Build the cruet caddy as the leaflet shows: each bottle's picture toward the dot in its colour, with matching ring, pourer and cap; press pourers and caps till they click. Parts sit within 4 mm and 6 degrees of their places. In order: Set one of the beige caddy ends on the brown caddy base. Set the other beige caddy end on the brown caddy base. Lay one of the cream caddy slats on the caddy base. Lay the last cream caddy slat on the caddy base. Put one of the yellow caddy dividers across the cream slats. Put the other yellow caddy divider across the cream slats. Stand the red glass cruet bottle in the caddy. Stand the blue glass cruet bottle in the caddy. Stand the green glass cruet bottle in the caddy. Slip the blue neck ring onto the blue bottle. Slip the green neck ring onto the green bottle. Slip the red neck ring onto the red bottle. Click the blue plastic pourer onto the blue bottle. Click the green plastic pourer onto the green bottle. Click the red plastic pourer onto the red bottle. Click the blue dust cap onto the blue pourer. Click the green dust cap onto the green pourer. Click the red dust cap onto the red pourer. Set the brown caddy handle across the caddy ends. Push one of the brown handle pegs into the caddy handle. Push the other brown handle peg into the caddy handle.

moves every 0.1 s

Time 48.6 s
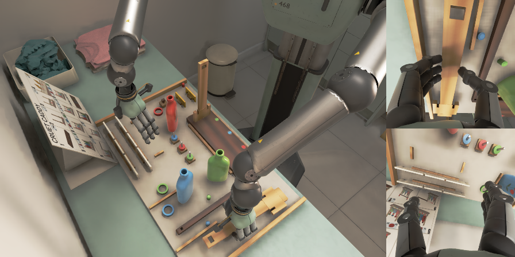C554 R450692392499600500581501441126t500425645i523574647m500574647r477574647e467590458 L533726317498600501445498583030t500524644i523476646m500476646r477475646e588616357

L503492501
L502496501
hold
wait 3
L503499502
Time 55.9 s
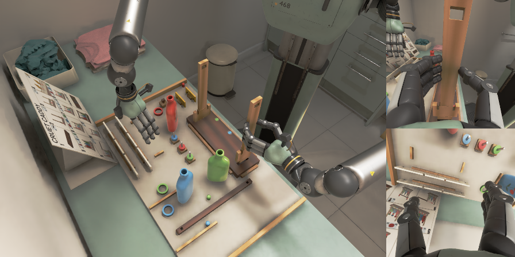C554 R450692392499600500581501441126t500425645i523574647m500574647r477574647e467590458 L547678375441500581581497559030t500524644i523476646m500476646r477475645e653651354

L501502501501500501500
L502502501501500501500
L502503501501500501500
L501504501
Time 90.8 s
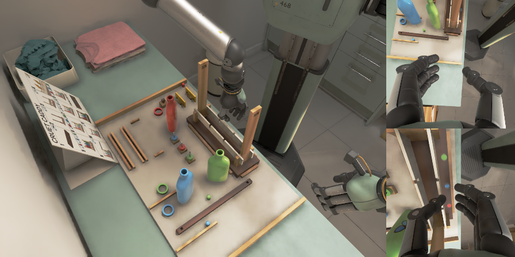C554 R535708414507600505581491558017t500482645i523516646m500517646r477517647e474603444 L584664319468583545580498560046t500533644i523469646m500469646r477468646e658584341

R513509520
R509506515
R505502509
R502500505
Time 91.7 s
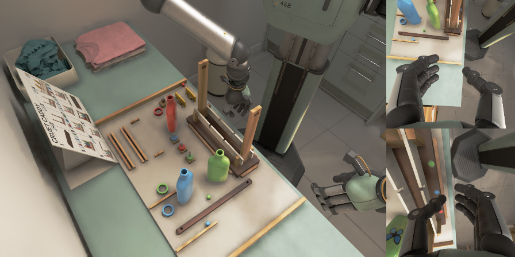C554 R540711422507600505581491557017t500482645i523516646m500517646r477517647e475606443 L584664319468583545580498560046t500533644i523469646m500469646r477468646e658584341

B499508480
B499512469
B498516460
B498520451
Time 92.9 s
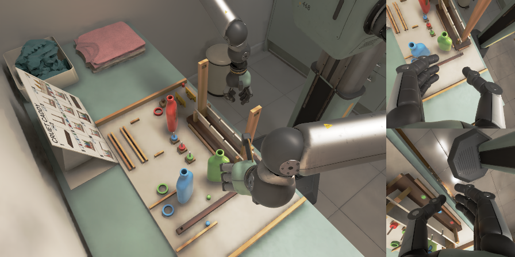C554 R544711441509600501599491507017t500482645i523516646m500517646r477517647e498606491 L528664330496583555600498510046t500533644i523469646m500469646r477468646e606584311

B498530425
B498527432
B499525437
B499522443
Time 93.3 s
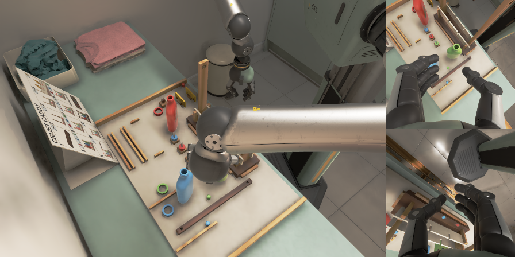C554 R548711447509600499599491486017t500482645i523516646m500517646r477517647e514606506 L510664342507583555599498489046t500533644i523469646m500469646r477468646e581584307

B498519451
B498516460
B499512469
B500508480
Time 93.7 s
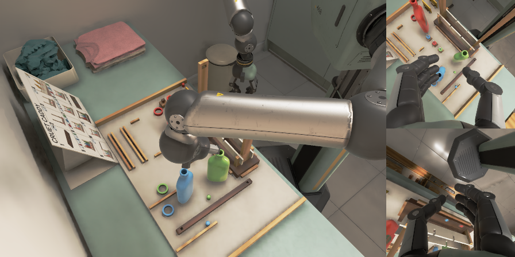C554 R551711450509600498596491475017t500482645i523516646m500517646r477517647e525606513 L501664350514583554598498478046t500533644i523469646m500469646r477468646e566584308

B500504491
hold
hold
hold
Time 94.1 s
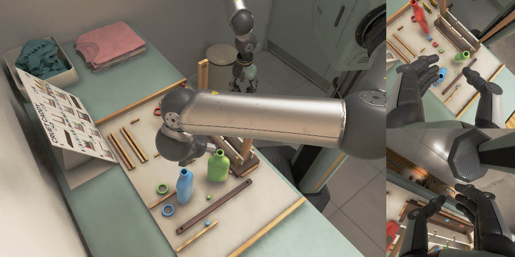C554 R551711450509600498596491474017t500482645i523516646m500517646r477517647e526606514 L500664350514583554597498477046t500533644i523469646m500469646r477468646e564584308

Rt500498501i500502501m500501501r500502501
Rt500487504i500517504m500513504r500517504
Rt500471505i500546503m500533505r500545503
Rt500455502i500570490m500548501r500570490
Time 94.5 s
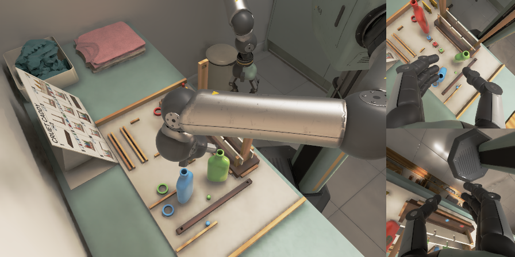C554 R551711450509600498596491474054t500466650i523545652m500537652r477545652e526606513 L500664350514583554597498477046t500533644i523469646m500469646r477468646e564584308

Rt500453496i500561484m500544496r500561484
Rt500465494
Ri500515491r500515491
Ri500512491r500511492
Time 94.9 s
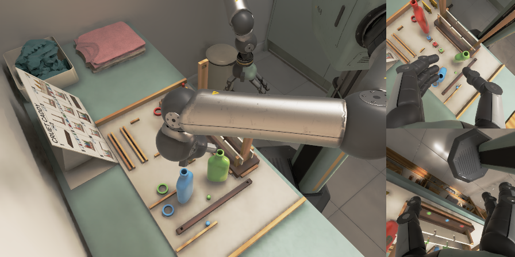C554 R551711450509600498596491474126t500426646i523595636m500573647r477594636e526606514 L500664350514583554597498477046t500533644i523469646m500469646r477468646e564584308

Rt500497499r500509493
R499499502500501500500t500502500m500498500
R493498505500503500500t500506500m500494500
R485497508500505501500t500509500m500491500
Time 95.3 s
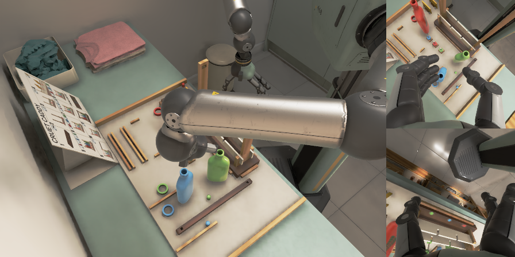C554 R548711451509600498595491471122t500429646i523602630m500569647r477602630e526606515 L500664350514583554597498477046t500533644i523469646m500469646r477468646e564584308

R476496513501509502500t500510499m500490499
R467495518502512502500t500510499m500490499
R458494521502515502500t500508499m500496499
R454494523501517502500t500506500m500496500
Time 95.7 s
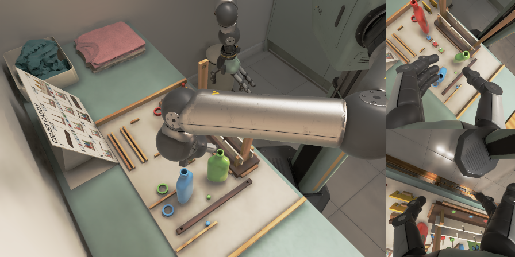C554 R535709458506600499590494456101t500439645i523602630m500558646r477602630e529603523 L500664350514583554597498477046t500533644i523469646m500469646r477468646e564584308

R453495524501518502500t500499501m500495501e507492518
R453498522502518503500t500506502i500498501m500480501r500497503e503494511
R453502518502517503500t500498500i500500499m500498500r500501500e500499503
R454508513501517503500t500502499i500501499e497505497
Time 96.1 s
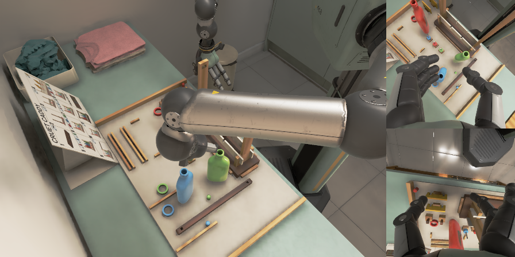C554 R511709468502600500572498431090t500442646i523601630m500549647r477602630e531601528 L500664350514583554597498477046t500533644i523469646m500469646r477468646e564584308

R459513505501516503500t500502499e495509489 Le496500503
R465515500501513502500t500502499
R474515497500510502500
R484513496500506502500
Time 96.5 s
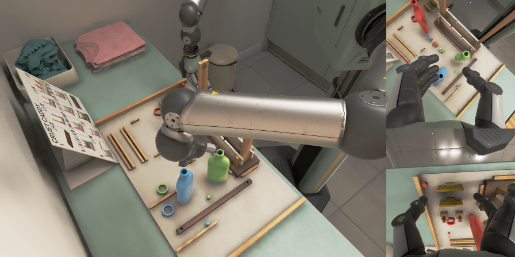C554 R497716468500600501559501419093t500443645i523603629m500554647r477602630e529605523 L500664350514583554597498477046t500533644i523469646m500469646r477468646e565584308

R493508498500503501500
R499504500500501501500
R501502501
hold
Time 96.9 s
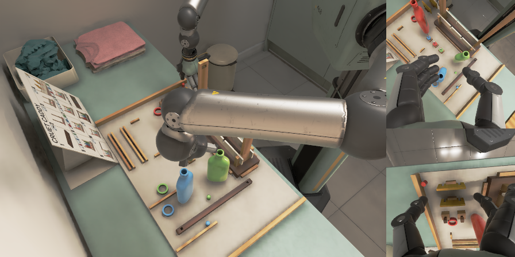C554 R496718467499600501557501418093t500443645i523603629m500554647r477602630e528607521 L500664350514583554597498477046t500533644i523469646m500469646r477468646e565584307

hold
R502503501t500502500m500499500
R502508501t500505500m500496500
R502515501t500505500i500499501m500493500r500500499
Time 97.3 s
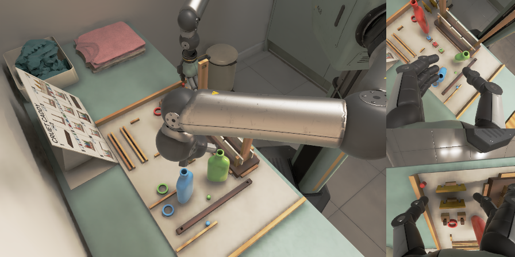C554 R496721467499600501557501418089t500446645i523603629m500552647r477602630e528608521 L500664350514583554597498477046t500533644i523469646m500469646r477468646e565584308

R502519501t500501500i500500501m500499500r500501499
R502520501m500498500
R502517501t500505500i500497502m500490500r500501499
R501511501t500499500i500500499m500499500r500503497
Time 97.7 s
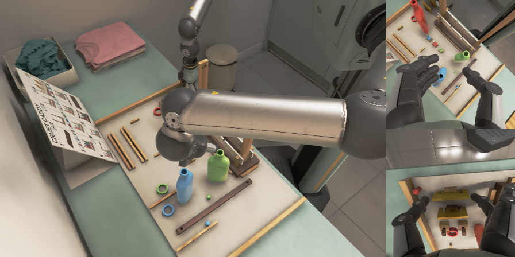C554 R497729467499600501557501418080t500448645i523599632m500546647r477600632e528614519 L500664350514583554597498477046t500533644i523469646m500469646r477468646e565584308

R501506501t500503500i500502498m500498500
Rt500505500m500497500r500503497
Rt500509500
Rt500510500i500503497m500495500
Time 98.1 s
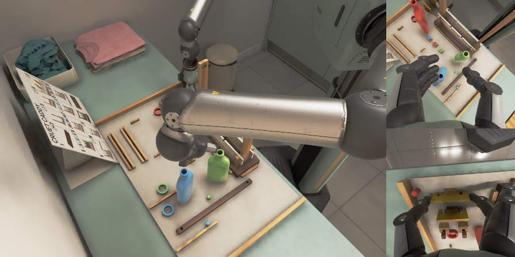C554 R497730467499600501558501418074t500453645i523600631m500544647r477599632e528615518 L500664350514583554597498477046t500533644i523469646m500469646r477468646e565584308

Rt500499500m500499500
Rt500503500i500501499m500488499r500503498
R501498501t500510500i500499501m500477497r500499500
R501495501t500517499i500496503m500472495r500496503
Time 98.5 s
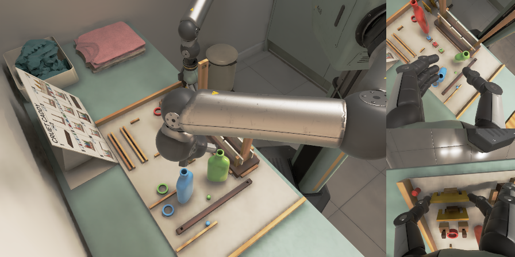C554 R497730467499600501557501418071t500452645i523598633m500541647r477599632e528615518 L500664350514583554597498477046t500533644i523469646m500469646r477468646e565584308

R501491501t500518498i500494504r500494505
R501485501t500522497i500494505m500473494r500494505
R501481501i500493504r500493505e499487502
R501484500t500520498i500493504m500472494r500494504
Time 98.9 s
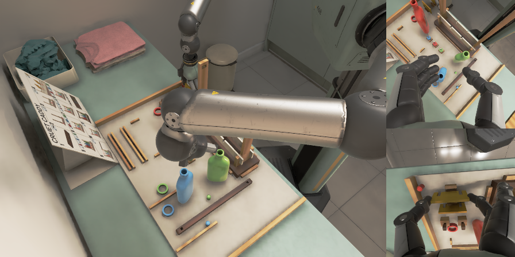C554 R496723467499600501557501418070t500454645i523590639m500541646r477591638e528611520 L500664350514583554597498477046t500533644i523469646m500469646r477468646e565584308

R502488500i500493504r500495503
R501493501i500493504r500495503
Ri500493504r500495503
Ri500494503r500495503
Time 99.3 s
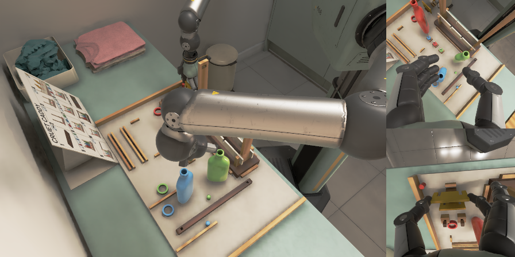C554 R496721467499600501557501418070t500453645i523582644m500541646r477586642e528609521 L500664350514583554597498477046t500533644i523469646m500469646r477468646e565584308

hold
hold
R502494500i500498501r500498501
R504487500499501500500
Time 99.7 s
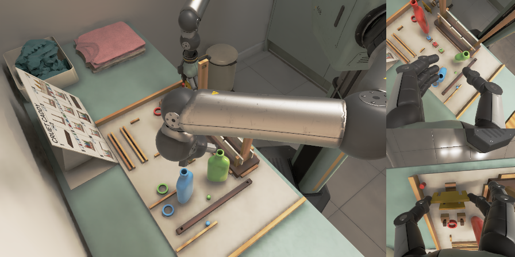C554 R497720467499600501557501418070t500453645i523579645m500541646r477583643e528608521 L500664350514583554597498477046t500533644i523469646m500469646r477468646e565584308

R511482498499504500500
R521479497500508500500
R533479493500514500500
R544480490500518500500e502493506
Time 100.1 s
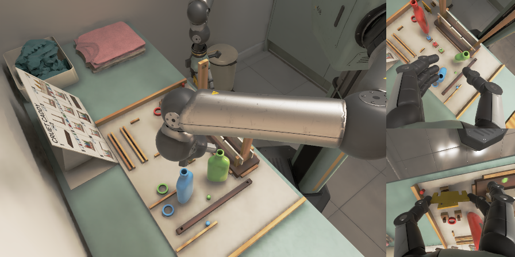C554 R508711464498600500543501410070t500453645i523578645m500541646r477582644e530605525 L500664350514583554597498477046t500533644i523469646m500469646r477468646e565584308

R552484488500521499500
R555488487500523499500
R555490482500524499500e495502487
R551492477500525499500e490493474
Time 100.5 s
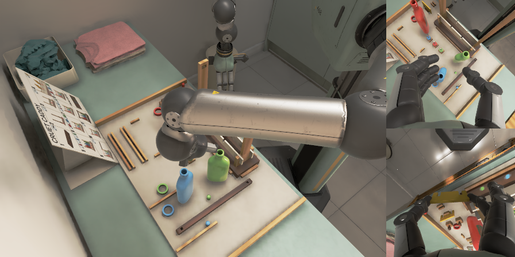C554 R531706457498600500510500401070t500453645i523578645m500541646r477582644e529605524 L500664351514583554597498477046t500533644i523469646m500469646r477468646e565585308

R543493470500525499500e488493462 Le496498503
R534495464500525499500e487492452
R518497459500526499500e489495452
R501497457500526499500e493500456
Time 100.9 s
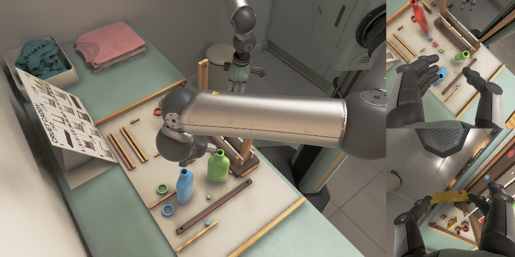C554 R541704443499600501477500403070t500453645i523578645m500541646r477582644e524601505 L500664350514583554597498477046t500533644i523469646m500469646r477468646e564584308

R484499457500526499500
R471500459499526500500
R465500461499526500500
R466502463499525500500
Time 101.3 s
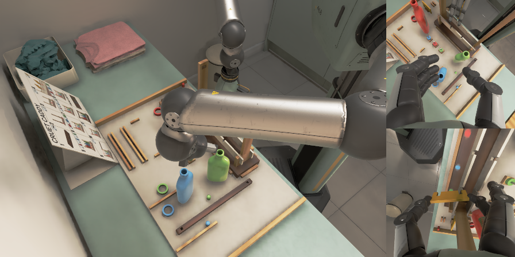C554 R530704424500600501441501419070t500453645i523578645m500541646r477582644e523604490 L500664350514583554597498477046t500533644i523469646m500469646r477468646e564584308

R474504471499522500500
R482505480500519500500
R490504489500513501500
R496504497499507501500
